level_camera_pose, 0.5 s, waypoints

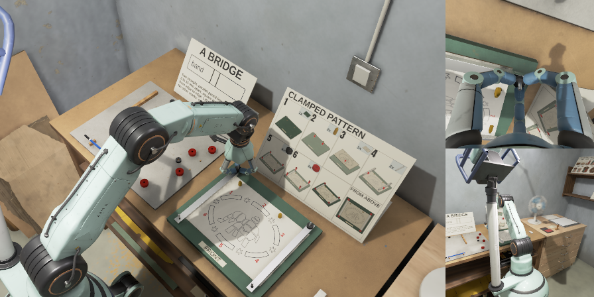R 58 1113 814, 0 100 1, 85 0 52, 15, tips 0 -16 132, 14 7 132, -13 7 131. Base. Camera 1147, 1 78 63, 100 -1 0
R515778453500600501585500552015t500500500i500500500m500500500 B500500500

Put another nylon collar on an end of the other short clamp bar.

R515778453500600501585500552018t500497500i502502500m498501500
